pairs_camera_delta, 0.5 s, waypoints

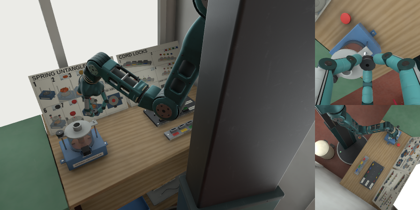R -261 22 885, -6 81 59, 78 41 -48, 24, tips 0 -20 152, 18 10 152, -18 10 153. Base. Camera 759, 0 -80 -60

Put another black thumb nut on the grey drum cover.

position x=-11 y=+22 z=+9 rotation rx=+0.1 ry=-2.5 rz=-1.3 grip=-15 thumb thumb_x=+0 thumb_y=+7 thumb_z=-3 index index_x=-8 index_y=-6 index_z=-3 middle middle_x=+9 middle_y=-7 middle_z=-4 | base forward=+0 left=+0 turn_left=+0.0
